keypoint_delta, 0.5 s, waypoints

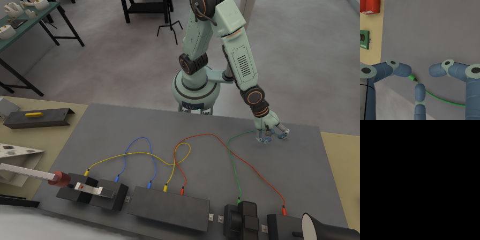R 356 674 317, 51 77 -37, -62 64 46, 31, tips 0 -23 133, 21 12 132, -20 12 132. Base. Camera 753, -8 84 54, 100 9 0

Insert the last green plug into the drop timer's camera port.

R541542531524497538522493518t500499500i500500500m500500500 B500500500
